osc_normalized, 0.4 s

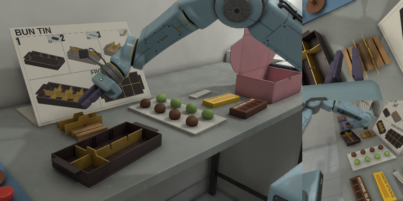R 604 445 95, 17 78 -60, 98 -21 0, 21. Camera -94 827 369, 71 -63 -33, -66 -75 2

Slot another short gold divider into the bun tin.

[0.144, -0.073, -0.059, 0.036, -0.008, 0.277, 0.42]
